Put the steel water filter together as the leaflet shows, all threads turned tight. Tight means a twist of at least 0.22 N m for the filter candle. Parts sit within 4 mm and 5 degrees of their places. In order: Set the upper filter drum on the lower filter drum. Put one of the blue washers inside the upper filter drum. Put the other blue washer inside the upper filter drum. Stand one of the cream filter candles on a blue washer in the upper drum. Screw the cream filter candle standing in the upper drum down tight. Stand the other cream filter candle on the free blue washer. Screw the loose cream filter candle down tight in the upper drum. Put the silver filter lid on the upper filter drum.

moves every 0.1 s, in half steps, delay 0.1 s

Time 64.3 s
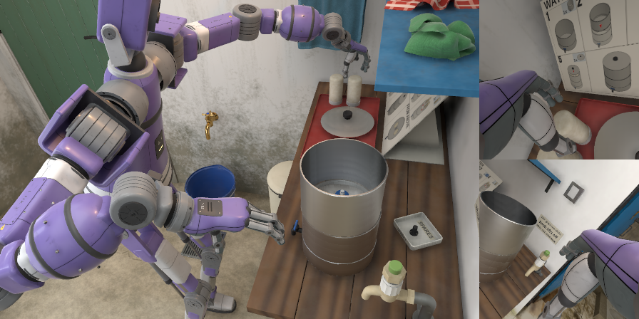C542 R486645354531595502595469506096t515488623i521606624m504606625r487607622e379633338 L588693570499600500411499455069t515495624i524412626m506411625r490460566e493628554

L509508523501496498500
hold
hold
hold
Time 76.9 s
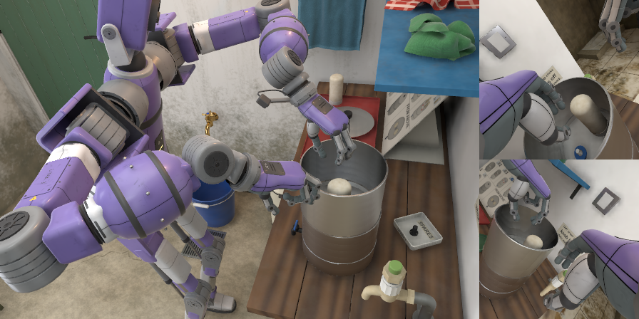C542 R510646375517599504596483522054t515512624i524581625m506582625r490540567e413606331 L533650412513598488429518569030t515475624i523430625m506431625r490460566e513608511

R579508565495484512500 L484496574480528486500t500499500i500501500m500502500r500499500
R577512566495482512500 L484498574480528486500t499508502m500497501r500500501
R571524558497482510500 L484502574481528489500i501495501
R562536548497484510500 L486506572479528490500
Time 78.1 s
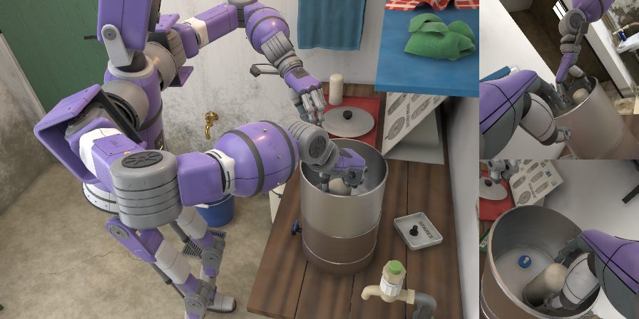C542 R537663397500600500589500545054t515512624i524581625m506582625r490540567e454599346 L528649441520586452467552579029t515475624i524431625m506431625r490460566e492617556

hold
Rt500505500i500495500m500495500
R501500498500506500500
R500500500500532500500t500501500i500499500m500499500r500500499
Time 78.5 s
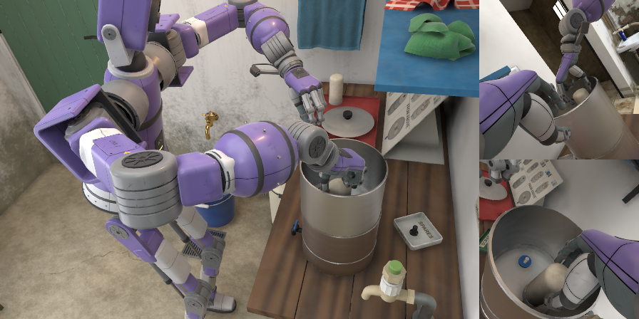C542 R537663397500600500590500544050t515514625i524579625m506579625r490540567e454599346 L528649441520586452467551579029t515475624i524431625m506431625r490460566e492617556

R499500502500558500500t500509499i500498500m500498499r500500498e506490508
R499500502500574500500t501518497i499494499m500494498r500500497e515510507
R501500498500588500500t502519497i499493499m500493498r500500497
R503500500500594500500t502511498i499495499m500495499
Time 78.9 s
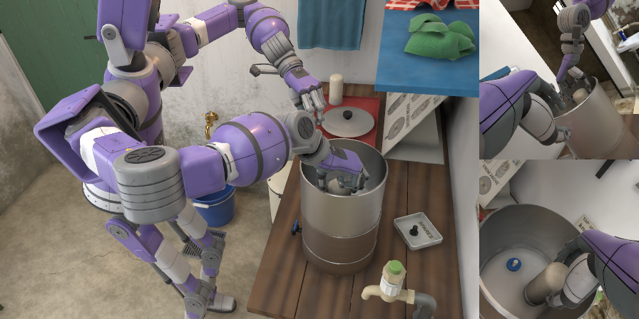C542 R536663397500600500600500501045t514517624i524577625m506578625r490540564e456598347 L528649441520586453467551579029t515475624i524431625m506431625r490460566e492617556

R503498500501566498500t500504500i500498500m500498500r500500501 L500500500
R502498501500522500500t499499500i500501500m500501500r500500502
R500500500500464500500t500498500i500502500m500502500
R500500500500418500500t500498500i500502500m500502500
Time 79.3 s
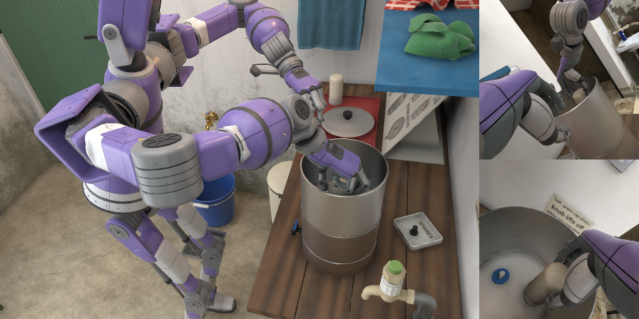C542 R537663397500600500595500469048t514516624i524578625m506579625r490540565e461597352 L528649441520586452467551579029t515475624i524431625m506431625r490460566e492618556

R498500499500406500500i500502500e461508466
R498500499500414500500
R502500501500426500500t501503500i500497500m500498500r500500501
R503500500501456498500t501505500i500498500
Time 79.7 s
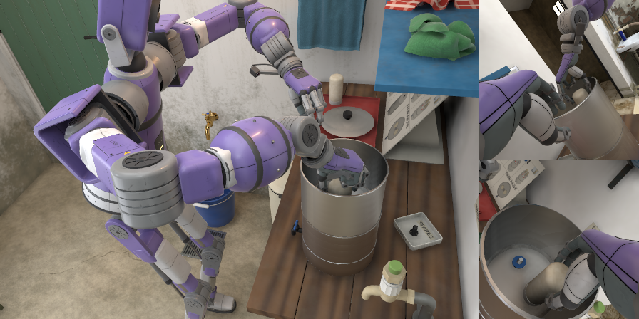C542 R536663397500600499595501532051t514514624i524580625m506580625r490540565e455599346 L527649441520586452467551579029t515475624i524431625m506431625r490460566e492618556

R501500498501490498500t502515498i500493499m500494499r500500499
R498500499500530500500t502526495i499489499m500490498r500500497
R500500500500560500500m499490498e508496507
R502500501500576500500t501515497i499493499m500493498e518512510
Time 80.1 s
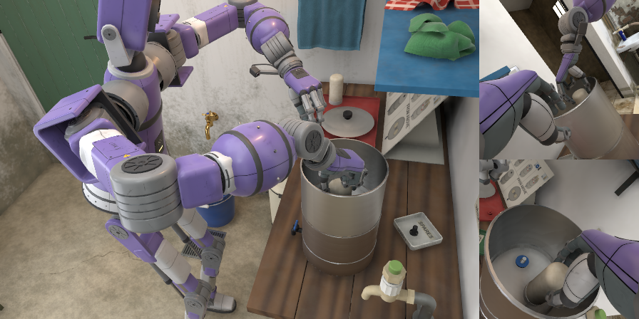C542 R536663397500600500596500529044t515518624i524577625m507578625r490540563e454600345 L527649441520586452467551579029t515475624i524431625m506431625r490460566e492618556

R502500501500592500500t501503499i500498499m500498499r500500501
R501500498500594500500t501499500i500500499m500499500r500500502
R501500498500560500500t501499500m500501500
R500498500500512500500t500499500i500501500
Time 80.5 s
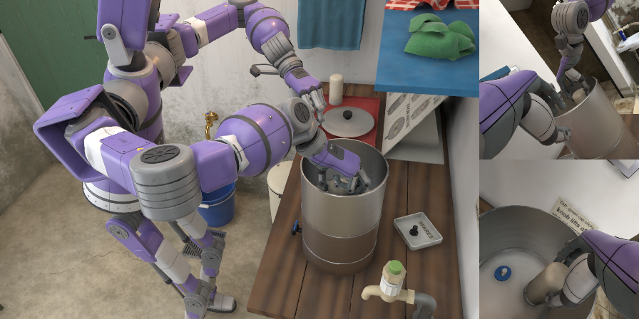C542 R537663397500600500595500468047t515516624i524578625m506579625r490540564e460601350 L528649441520586452467551579029t515475624i524431625m506431625r490460566e492617556

R500500500500454500500t500499500i500502500m500502500
R498500499500412500500
R498500499500404500500t500499500e462510467
R500500500500410500500t500499500m500499500
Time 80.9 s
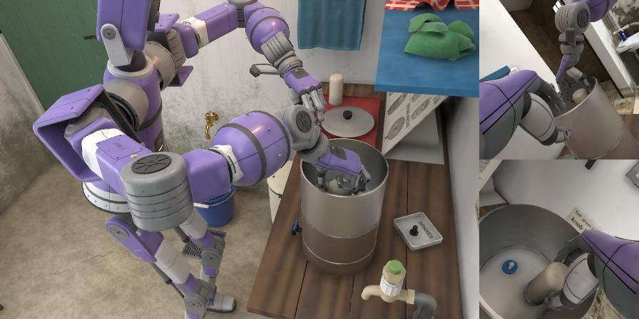C542 R536663397500600500600500505050t515515624i524580625m506580625r490540565e457602347 L527649441520586452467551579029t515475624i524431625m506431625r490460566e492617556

R502500501501432498500t500503500i500496500m500496500r500500501
R503498500503466497500t500509499i499497500
R501500498501504498500t500502500i500499500m500499500r500500501
R498500499500544500500t500506500i500498501m500498500
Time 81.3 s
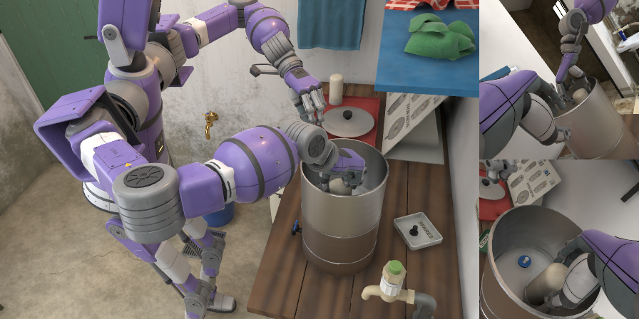C542 R537663397501600500590499543047t516516624i524578625m506578625r490540565e454605344 L528649441520586452467551579029t515475624i524431625m506431625r490460566e492618556

R499500502499570502500t501517497i499491499m500492498r500500498e512502508
R502500501500588500500t502523495i498487498m499488497r500500497
R500502500500602500500t502514497i499492499m500492498
R500500500500582500500t501507500i500497500m500497500r500500501
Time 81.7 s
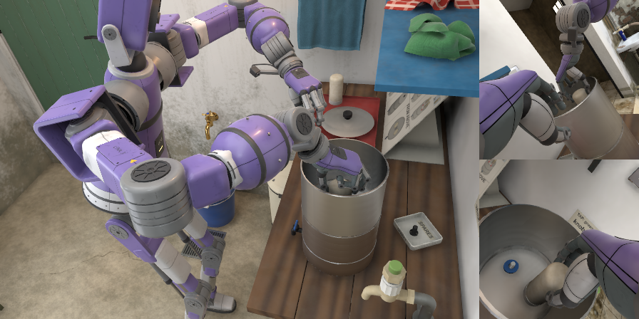C542 R537663397500600500599500489044t515518624i524577625m506578625r490540563e457604346 L528649441520586453467551579029t515475624i524431625m506431625r490460566e492618556

R500500500500536500500t499500500i500501500m500501500r500500502
R500500500500480500500t500499500i500502500m500502500
R500500500500428500500t500499500i500502500m500502500
R498500499500406500500t500499500i500502500m500502500
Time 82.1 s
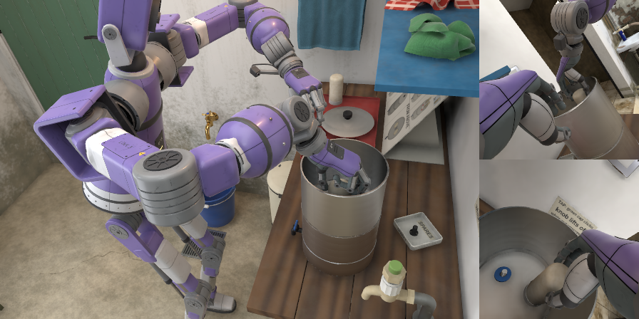C542 R537663397500600500598500478048t515516624i524579625m506580625r490540565e461603350 L528649441520586452467551579029t515475624i524431625m506431625r490460566e492618556

R500500497500406500500t500499500e465512473
R501500498501416498500t500502500i500498500m500498500r500500501
R503498500503448497500t500505500
R502500501501484498500t501517497i499492499m500492498r500500499
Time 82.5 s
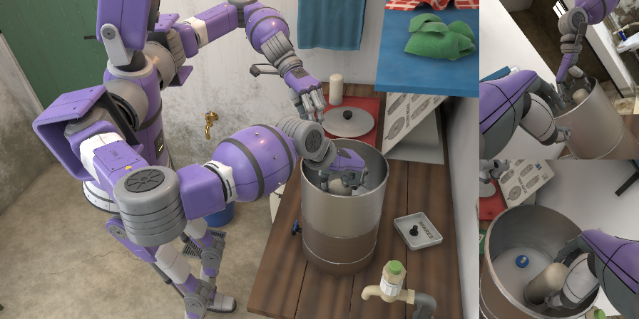C542 R537663397500600500592500540049t515516624i524579625m506580625r490540565e454606344 L528649441520586452467551579029t515475624i524431625m506431625r490460566e492617556

R500498500500528500500t502528493i498488498m500488497r500500497
R502500501500562500500i499488498e509500505
R502500501500580500500t501516497i499493499m500493499r500500499e522518511
R502500501500596500500t500503500i500498500m500498500r500500501
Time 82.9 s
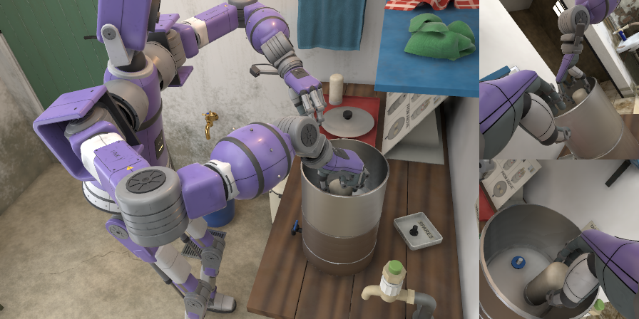C542 R537664397500600500599500515044t515519624i524577625m506579625r490540563e454607344 L527649441520586453467551579029t515475624i524431625m506431625r490460566e492617556

R500498500500594500500t500499500i499500500m500499500r500500502
R500498500500558500500t500498500i500501500m500501500
R500500500500506500500t501498500i500501500m500501500
R498500499500448500500i500502500m500501500
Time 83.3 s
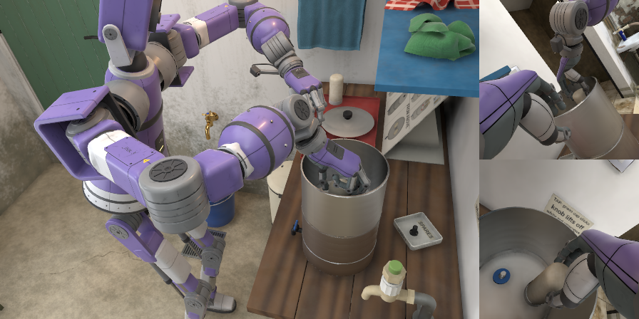C542 R537663397500600500594500465048t514516624i524579625m506580625r490540565e462607350 L528649441520586452467551579029t515475624i524431625m506431625r490460566e492618556

R498502499500410500500i500501500
R498500499500402500500e461504472
R500498500500410500500t500501500r500500501
R503496500501434498500
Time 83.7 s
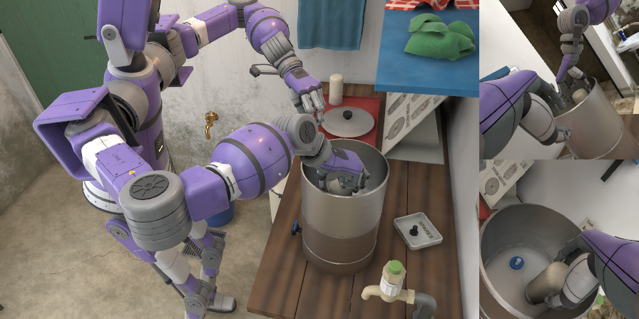C542 R536663397500600499597501524050t515515624i524580625m506581625r490540565e455609344 L527649441520586452467551579029t515475624i524431625m506431625r490460566e492618556

Rt500510499i499495500m500495499r500500499
R500500500501516498500t501521496i499490499m500490498r500500497
R500500500500554500500t502531492i499485498m499486497e506502502
R500500500500578500500t501519496i499491499m499491498e518516510
